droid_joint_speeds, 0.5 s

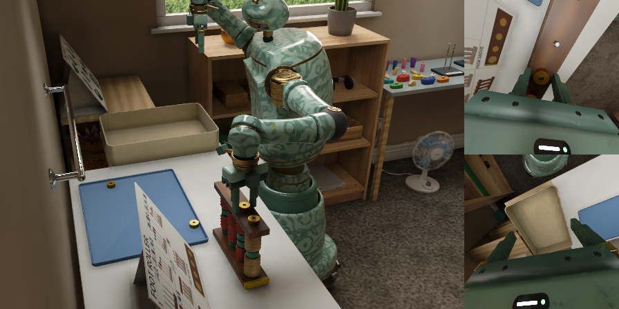R joints 143 31 -82 110 -94 130 -140, 351 -101 411, 1 0 -100, -1 100 0, 110. L joints 97 103 -75 84 133 -124 137, 315 671 200, 0 0 -100, -93 -38 0, 42. Torso joints 232. Base. Camera 522 1743 933, -14 -87 -47, -99 16 1

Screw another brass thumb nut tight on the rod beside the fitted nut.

[0.00, 0.00, 0.00, 0.00, 0.00, 0.00, 0.00, 0.00, 0.00, 0.00, 0.00, 0.00, 0.00, 0.00, -0.03, 1.00, 0.000, 0.000, 0.000, 0.000]
